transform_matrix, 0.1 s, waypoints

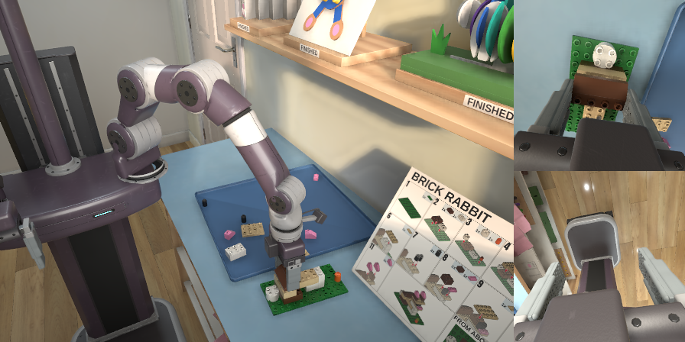R 337 -97 260, 0 0 -100, 0 -100 0, 94. L 419 419 70, 0 0 -100, -99 12 0, 62. Base. Camera 974 114 742, -78 34 -52, 43 90 -5
right matrix: 1.000 0.000 -0.002 0.337 0.000 -1.000 -0.001 -0.097 -0.002 0.001 -1.000 0.260; gripper: 0.094
left matrix: -0.122 -0.992 -0.001 0.419 -0.992 0.122 0.004 0.419 -0.004 0.001 -1.000 0.070; gripper: 0.062
base: 0.000 0.000 0.000

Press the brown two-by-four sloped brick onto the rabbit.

right matrix: 1.000 0.000 -0.001 0.336 0.000 -1.000 0.000 -0.097 -0.001 0.000 -1.000 0.260
left matrix: -0.112 -0.994 -0.001 0.419 -0.994 0.112 0.004 0.420 -0.004 0.001 -1.000 0.070; gripper: 0.053
